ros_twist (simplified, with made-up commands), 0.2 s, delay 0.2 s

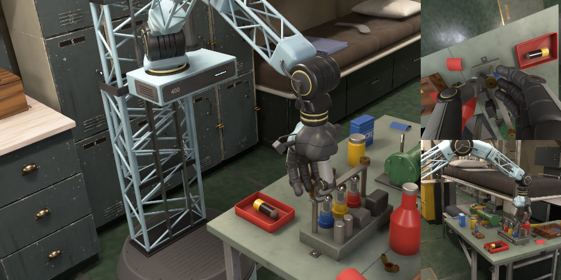R 858 -169 170, 0 0 -100, -93 36 0, 22, tips 0 -23 176, 30 19 177, 0 22 178, -30 20 178. Camera 1500 -961 826, -70 55 -45, 65 76 -9

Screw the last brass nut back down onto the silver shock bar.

twist: {linear: {x: -0.005, y: 0.001, z: 0.000}, angular: {x: 0.01, y: 0.00, z: -1.39}}
gripper: {position: 0.007}
thumb: {thumb_x: 0.000, thumb_y: 0.000, thumb_z: 0.000}
index: {index_x: 0.000, index_y: 0.000, index_z: 0.000}
middle: {middle_x: 0.000, middle_y: 0.000, middle_z: 0.000}
ring: {ring_x: 0.000, ring_y: 0.000, ring_z: 0.000}
